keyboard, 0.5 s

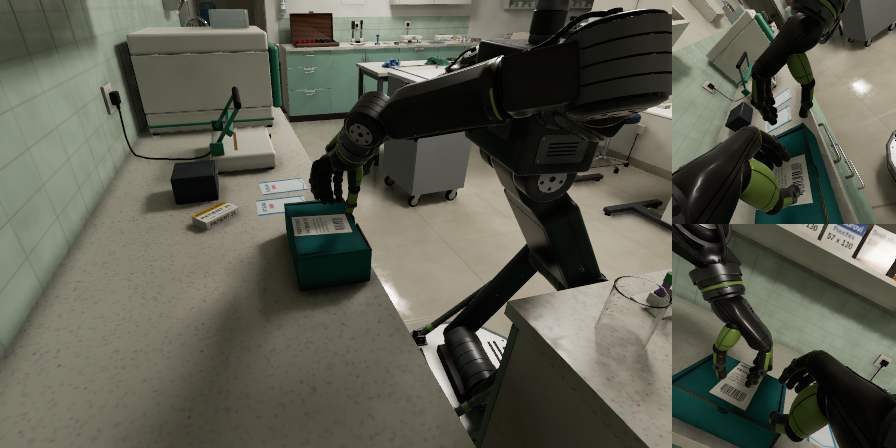R 24 313 763, -34 88 -33, -90 -41 -17, 39, tips 15 20 124, 21 74 126, 4 74 125, -13 75 122, -27 77 110. L 11 342 675, -3 100 3, 46 4 -89, 34, tips 16 -22 125, 21 -71 126, 4 -71 125, -12 -72 122, -27 -74 109. Base. Camera 464, 0 50 87, 100 0 0

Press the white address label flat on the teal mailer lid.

L> d17 r27 s75 z11 thumb 0 4 0 index 0 -4 0 middle 0 -4 0 ring 0 -4 0 little 0 -4 0
